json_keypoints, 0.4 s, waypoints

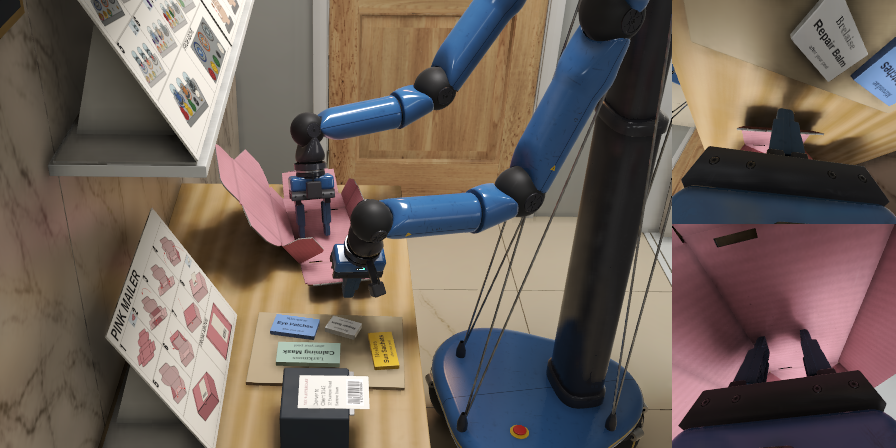R 585 20 19, -1 38 -93, -100 -3 0, 45. L 551 268 38, 11 -37 -92, 99 4 10, 0. Base. Camera 795 1629 1061, -13 -83 -53, -99 15 1
{"right": {"points": [586.5, -25.5, 130.1, 617.6, 20.8, 19.0, 552.7, 18.6, 18.9]}, "left": {"points": [537.5, 312.3, 149.3, 560.7, 268.8, 39.5, 540.8, 268.1, 37.4]}, "base": [0.0, 0.0, 0.000]}

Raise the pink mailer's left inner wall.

{"right": {"points": [585.6, -25.3, 118.0, 616.2, 20.7, 6.7, 551.2, 18.2, 6.7]}, "left": {"points": [539.1, 288.7, 131.5, 564.0, 241.3, 23.6, 544.2, 240.6, 21.2]}, "base": [-0.1, 0.0, 0.000]}
